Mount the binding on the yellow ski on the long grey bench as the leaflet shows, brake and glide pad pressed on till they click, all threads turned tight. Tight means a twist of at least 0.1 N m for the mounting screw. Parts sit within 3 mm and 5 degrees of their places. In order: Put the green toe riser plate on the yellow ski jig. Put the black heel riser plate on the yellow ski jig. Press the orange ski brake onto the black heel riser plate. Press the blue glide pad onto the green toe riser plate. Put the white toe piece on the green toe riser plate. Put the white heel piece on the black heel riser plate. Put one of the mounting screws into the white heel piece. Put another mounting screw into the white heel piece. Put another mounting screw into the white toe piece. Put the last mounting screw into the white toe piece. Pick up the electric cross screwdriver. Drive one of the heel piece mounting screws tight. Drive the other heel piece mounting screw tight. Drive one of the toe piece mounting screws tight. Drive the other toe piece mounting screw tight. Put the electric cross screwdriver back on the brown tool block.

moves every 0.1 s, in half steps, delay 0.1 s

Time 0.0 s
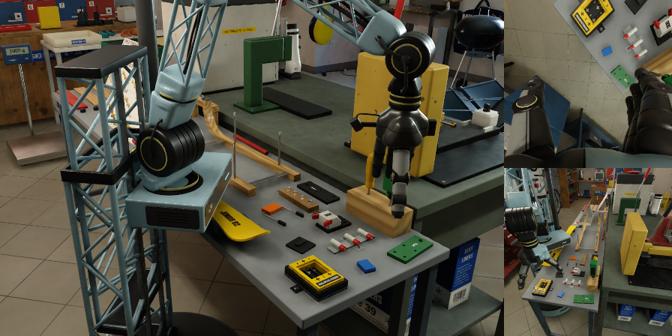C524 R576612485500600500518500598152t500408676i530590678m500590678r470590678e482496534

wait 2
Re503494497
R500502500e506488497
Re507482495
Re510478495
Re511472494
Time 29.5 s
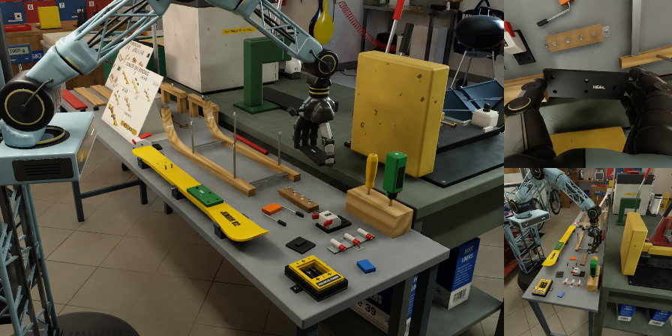C524 R551638611501600500473500596144t500412675i530580678m500580678r470580678e458511579

R413446517499562501500
R406466516500564503500
R400476517500564503500e426438533
R397486517499564501500
R393492518499562501500
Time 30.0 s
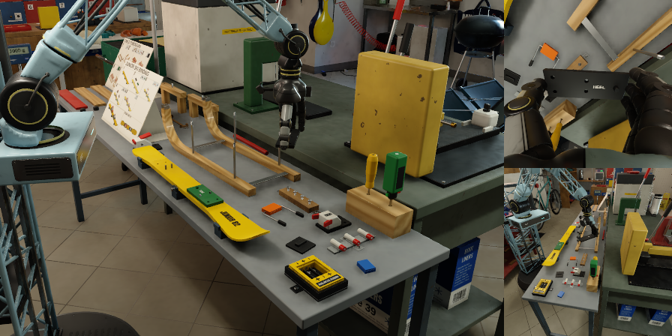C524 R528627615500600500528500596144t500412675i530580678m500580678r470580678e440493585

R392496520499562501500
R393498518500564500500
R393498518500564500500
R393498518500562503500
R393496518500562503500
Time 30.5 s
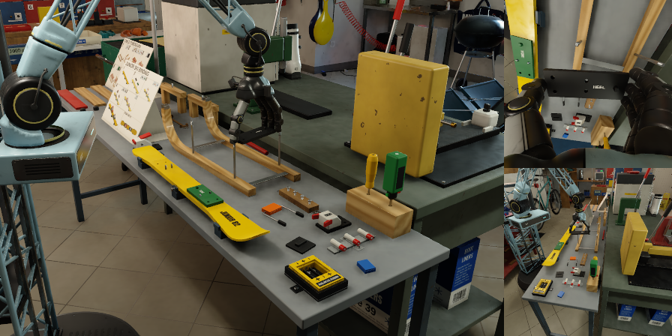C524 R501626620501600500575499566144t500412675i530580678m500580678r470580678e421481592

R395498520500564503500
R396496521499564501500
R397498519499562501500
R399498521500562500500
R400498522501564501500
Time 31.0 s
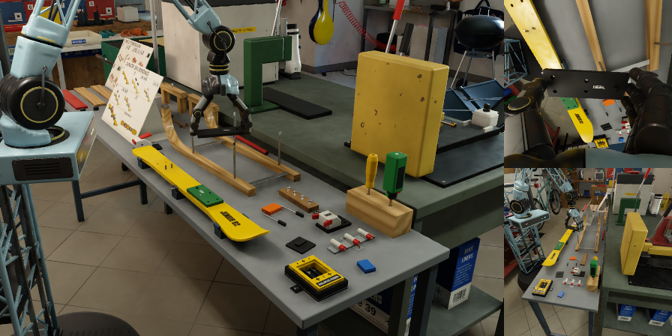C524 R475626624500600500599500517144t500412675i530580678m500580678r470580678e403473595

R402496526501564501500
R405498529500564503500
R408504532499562501500
R412512530499562501500
R413524529500562500500
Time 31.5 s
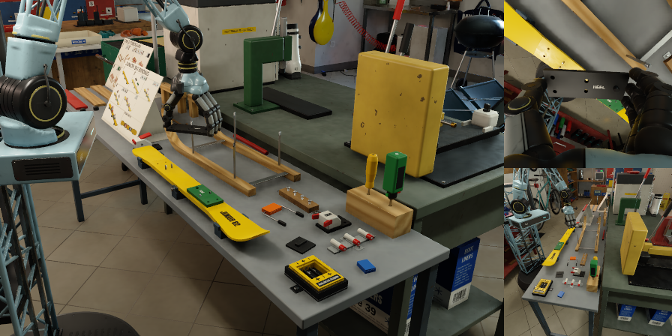C524 R451626632500600500592500461144t500412675i530580678m500580678r470580678e388468595

R413536523501562501500
R412554506501558501500
R416570490501550501500
R437580483500540500500
R461576486500528500500
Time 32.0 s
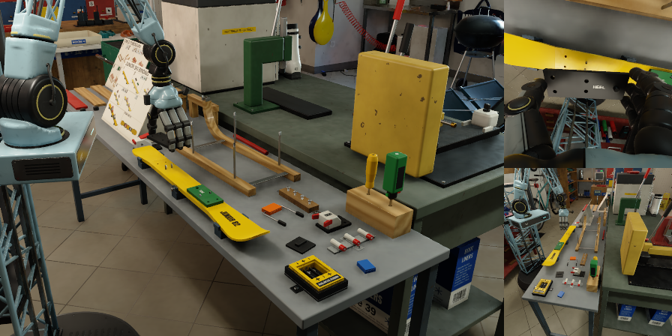C524 R429639634500600501562500422144t500412675i530580678m500580678r470580678e381469601

R486550492500516500500
hold
R499498499
hold
hold
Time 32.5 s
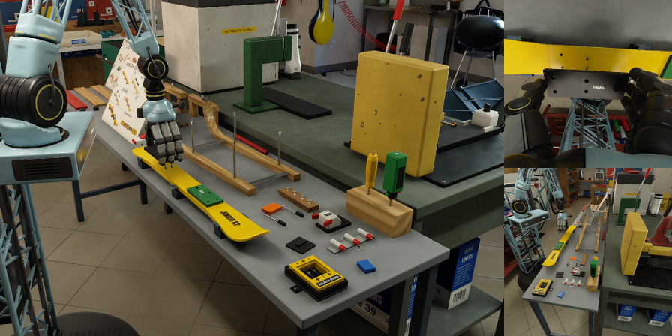C524 R426648632501600500554500416144t500412675i530580678m500580678r470580678e386473609

hold
R507510504
R514520508
R519528512
R519526512500500503500
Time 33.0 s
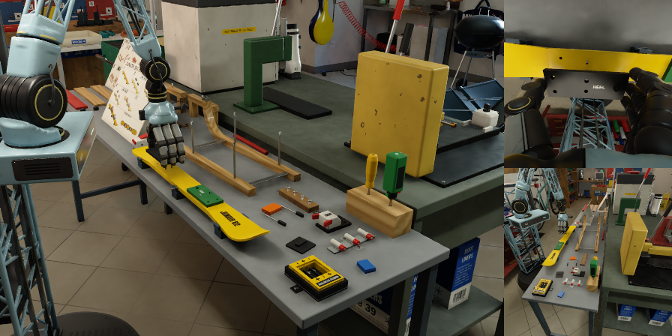C524 R428651634500600500554500416144t500412675i530580678m500580678r470580678e389475612

R517526511
R519526509
R513522507
R506518503
R500514500
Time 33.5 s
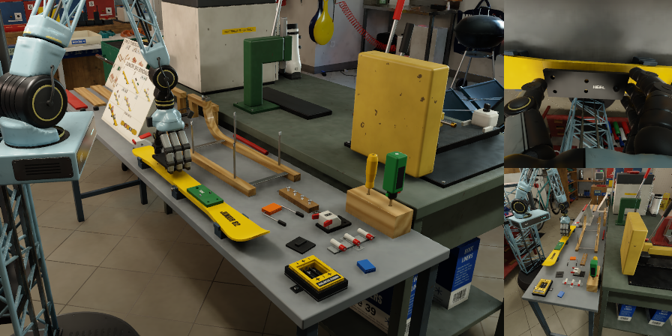C524 R432657636499600500554501416144t500412675i530580678m500580678r470580678e396479617

R500512500
R500506500
R500502500
hold
hold
R500504500
